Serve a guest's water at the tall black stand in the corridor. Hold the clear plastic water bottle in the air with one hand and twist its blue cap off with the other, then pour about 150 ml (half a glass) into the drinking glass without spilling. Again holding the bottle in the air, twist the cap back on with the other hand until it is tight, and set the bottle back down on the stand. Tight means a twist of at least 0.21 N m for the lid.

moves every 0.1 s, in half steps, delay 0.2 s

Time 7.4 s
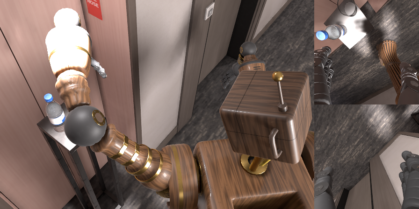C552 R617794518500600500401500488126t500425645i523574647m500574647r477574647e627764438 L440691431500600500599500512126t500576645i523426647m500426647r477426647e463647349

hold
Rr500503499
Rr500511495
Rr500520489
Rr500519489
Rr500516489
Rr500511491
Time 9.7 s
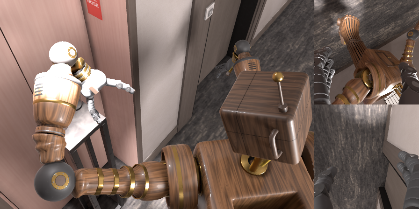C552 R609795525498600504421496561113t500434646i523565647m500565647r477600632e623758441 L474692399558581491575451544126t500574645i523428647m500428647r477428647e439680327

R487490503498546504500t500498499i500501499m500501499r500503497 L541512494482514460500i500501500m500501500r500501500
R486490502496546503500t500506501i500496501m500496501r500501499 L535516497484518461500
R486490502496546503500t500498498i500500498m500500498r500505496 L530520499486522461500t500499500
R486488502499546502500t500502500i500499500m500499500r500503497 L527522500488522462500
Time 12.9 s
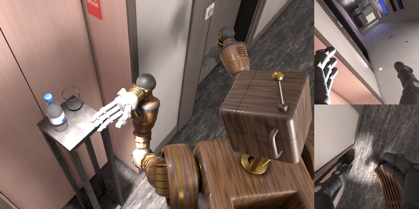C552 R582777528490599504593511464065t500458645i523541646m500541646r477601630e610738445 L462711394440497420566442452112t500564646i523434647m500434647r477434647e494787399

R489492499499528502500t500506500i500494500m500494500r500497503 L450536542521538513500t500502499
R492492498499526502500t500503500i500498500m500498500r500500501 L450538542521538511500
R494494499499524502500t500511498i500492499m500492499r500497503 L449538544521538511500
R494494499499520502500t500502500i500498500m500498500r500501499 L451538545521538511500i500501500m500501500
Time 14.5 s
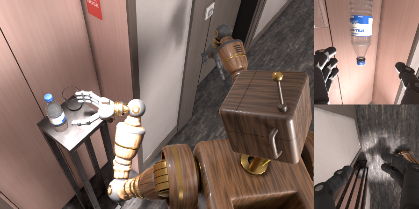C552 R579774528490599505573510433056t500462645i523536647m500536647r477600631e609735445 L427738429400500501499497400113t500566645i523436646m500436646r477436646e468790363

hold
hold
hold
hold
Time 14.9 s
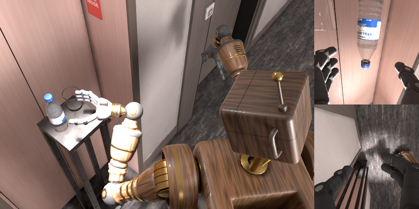C552 R579774528490599505573510433056t500462645i523536647m500536647r477600631e609735445 L426739431400500505495500400112t500565645i523436646m500436646r477436646e465789360

L500498500
L501498498
L501498498
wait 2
L479510501t500497500i500505500m500505500r500505500
L459520502t500496500i500506500m500506500r500506500
L448524501t500496500i500506500m500506500r500506500
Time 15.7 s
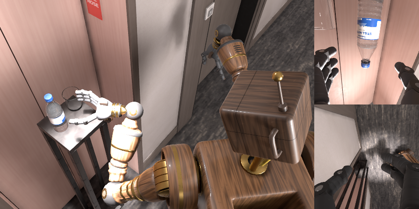C552 R579774528490599505573510433056t500462645i523536647m500536647r477600631e609735445 L426739431400500505495500400112t500565645i523436646m500436646r477436646e463787359

R498498499 L446524500t500497500i500506500m500506500r500506500
L450520502t500498500i500505500m500505500r500505500
L454518502t500494500i500506500m500506500r500506500
L461514503t500499500i500502500m500502500r500502500
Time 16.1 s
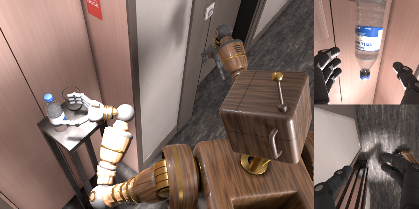C552 R579774528491599505573510433056t500462645i523536647m500536647r477600631e609735445 L414744431400499505495500400099t500561645i523444646m500444646r477444646e451777351

L465512503t500492501i500505501m500505501r500505501
L470510503t500496499i500504500m500504500r500504500
L475506501t500496499
L487502500t500497500
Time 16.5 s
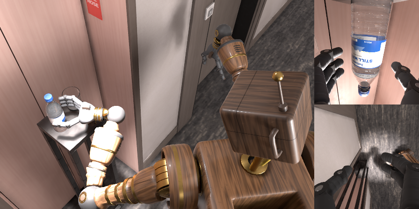C552 R579774529490599505573510433056t500462645i523536647m500536647r477600631e609735445 L405748432400499505495500400090t500556646i523449647m500449647r477449647e445770348

L498500499t500497500
Lt500493500i500504500m500504500r500504500
Lt500497500
Lt500496500i500506500m500505500r500506500
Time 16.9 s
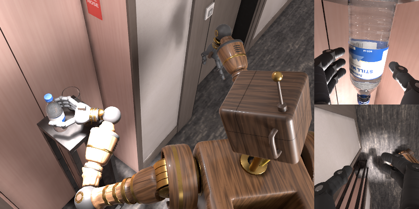C552 R579774528490599505573510433056t500462645i523536647m500536647r477600631e609735445 L403748432400500505495500400082t500551645i523452646m500452646r477452646e444768347

Lt500497500i500505500m500505500r500506500
Lt500496500i500505500m500505500r500505500
Li500505500m500505500r500505500
Lt500496500i500505500m500505500r500505500
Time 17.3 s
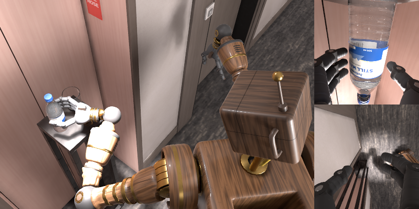C552 R579774528490599505573510433056t500462645i523536647m500536647r477600631e609735445 L403749432400500505495500400073t500548645i523457646m500457646r477458646e444768347

Lt500496500i500505500m500505500r500505500
Lt500495500i500505500m500505500r500500501
Lt500495500i500505500m500505500r500499500
Lt500495500i500499500m500500501
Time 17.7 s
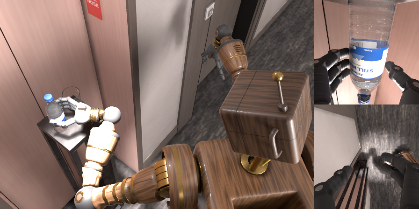C552 R579774529490599505573510433056t500462645i523536647m500536647r477600631e609735445 L403748432400500505495500400064t500544645i523462646m500462646r477462646e444768347

Lt500499500i500501500m500501500r500501500
Lt500491499i500505499m500505499r500506499
Lt500483497i500511499m500511498r500510499
Lt500478495i500513498m500513498r500511498
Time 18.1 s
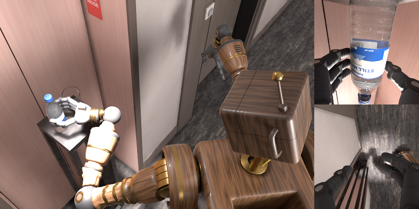C552 R579774528490599505573510433056t500462645i523536647m500536647r477600631e609735445 L403748432400500505495500400061t500542645i523463647m500463647r477462647e444768347

Lt500479496
Lt500478496i500514498m500514498r500512499
Lr500512499
hold
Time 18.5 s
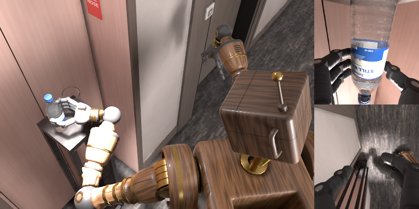C552 R579774528490599505573510433056t500462645i523536647m500536647r477600631e609735445 L403748432400500505495500400053t500537644i523466646m500466646r477466646e444768347

hold
L502478496500498500500
L505456494499496502500
L518448487497486505500
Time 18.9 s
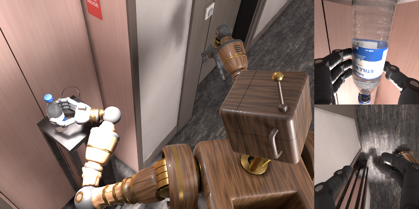C552 R579774528490599505573510433056t500462645i523536647m500536647r477600631e609735445 L403748432400500505495500400052t500537644i523467646m500467646r477467647e444768347

L531454478496476509500
L543460472495470511500
L548466471492466512500
L555470467492464512500
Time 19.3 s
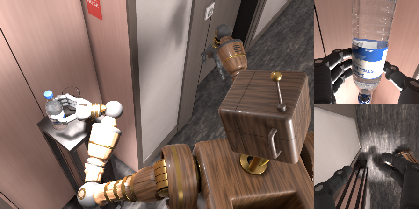C552 R579774529491599505573510433056t500462645i523536647m500536647r477600631e609735446 L408737428401495489511497401052t500537644i523467646m500467646r477467647e451776358

R500496496 L556468465493462510500
R496496498 L556468470493462510500
L558468478490462511500
R496500503 L563468482488462510500
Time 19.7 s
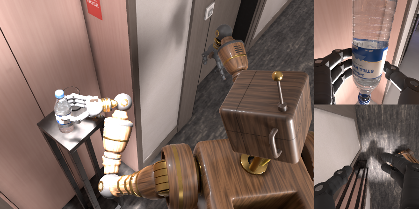C552 R579774528490599505573511433056t500462645i523536647m500536647r477600631e609735445 L421731421408487463539493408052t500537644i523467646m500467646r477467647e467787372

R500500500 L565468481489462508500
L568466481491462509500
R507498495 L572464482491462509500
L571466489489462508500
